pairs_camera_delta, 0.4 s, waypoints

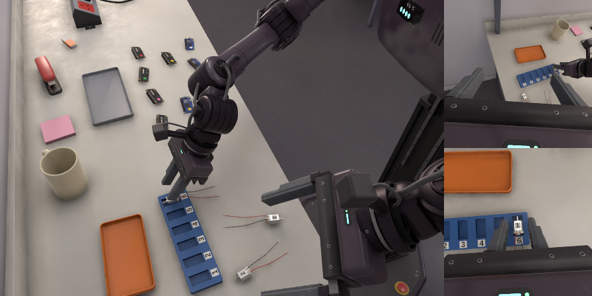R -110 84 824, -47 71 53, -37 -70 60, 32. L 62 115 460, -75 33 58, 6 -83 55, 110. Camera 736, -1 -65 -76

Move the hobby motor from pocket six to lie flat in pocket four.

R: position x=-1 y=+9 z=+8 rotation rx=+0.2 ry=-0.3 rz=-0.2 | L: position x=+0 y=+0 z=+0 rotation rx=-0.1 ry=+0.0 rz=+0.0
